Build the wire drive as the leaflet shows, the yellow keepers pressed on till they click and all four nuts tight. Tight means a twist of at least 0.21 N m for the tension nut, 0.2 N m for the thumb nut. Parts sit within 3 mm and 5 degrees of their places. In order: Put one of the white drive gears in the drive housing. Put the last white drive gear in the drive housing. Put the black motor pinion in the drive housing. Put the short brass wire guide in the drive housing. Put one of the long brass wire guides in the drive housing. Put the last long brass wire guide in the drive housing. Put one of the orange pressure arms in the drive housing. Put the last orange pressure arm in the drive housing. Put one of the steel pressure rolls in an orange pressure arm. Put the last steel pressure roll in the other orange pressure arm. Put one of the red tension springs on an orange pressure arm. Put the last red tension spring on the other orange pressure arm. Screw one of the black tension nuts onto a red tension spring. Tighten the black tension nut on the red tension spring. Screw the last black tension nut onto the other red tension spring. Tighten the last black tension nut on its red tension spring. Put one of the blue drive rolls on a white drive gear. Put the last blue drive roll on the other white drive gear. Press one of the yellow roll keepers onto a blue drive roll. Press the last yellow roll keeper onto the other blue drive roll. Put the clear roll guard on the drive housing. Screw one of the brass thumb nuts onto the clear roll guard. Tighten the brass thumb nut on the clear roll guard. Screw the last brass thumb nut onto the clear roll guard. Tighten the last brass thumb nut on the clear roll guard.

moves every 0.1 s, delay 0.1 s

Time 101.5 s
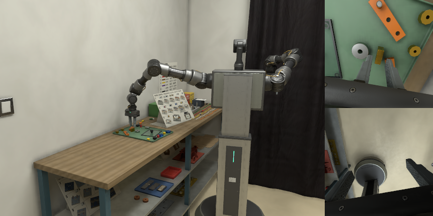C511 R738588837500600500596500472110e757505780 L442639755500600499414500552028e485525737

L499516499
L499512500
L500506500
L500502500
hold
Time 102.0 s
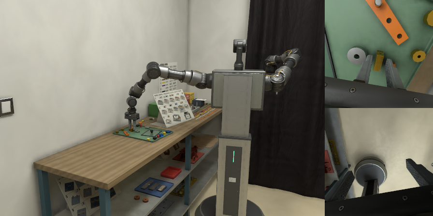C511 R738588837500600500596500472110e757505780 L442645755500600500415500552028e484529737

hold
hold
L500500500500500500472
hold
hold
hold
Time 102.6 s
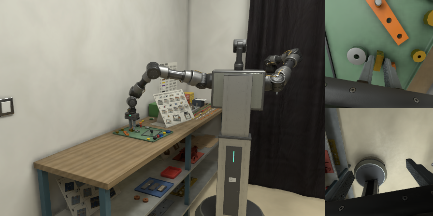C511 R738588837500600500596500472110e757505780 L442645755500600500415500552014e484529737

hold
hold
L501493500
L501481500
L501466505
L504453515500499500500
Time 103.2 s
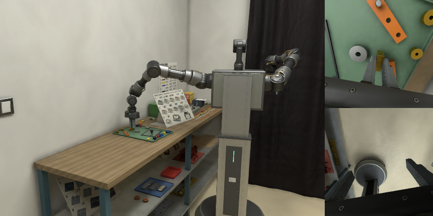C511 R737588837500600500596500472110e757505780 L442638755500600500414500552013e485524737

L507446528500498500500
L510447538500498500500
L512450544500498500500
L513453545500498499500
L514453544500498499500
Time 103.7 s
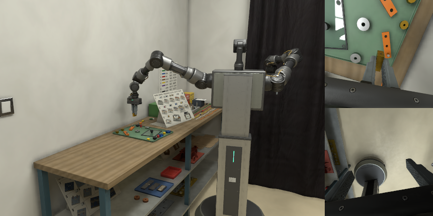C511 R738588837500600500596500472110e757505780 L446613773499600500413500549013e491507742

L515452544500498499500
L517451543500498500500
L519451543501498500500
L520452542501498500500
L520452542500497499500
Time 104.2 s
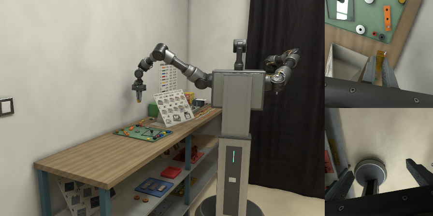C511 R738588837500600500596500472110e757505780 L455589794499600500411499546013e498494752

L522455543500497499500
L526461546
L531472550500498500500
L535485552500497500500
L539496552500496500500e508497531
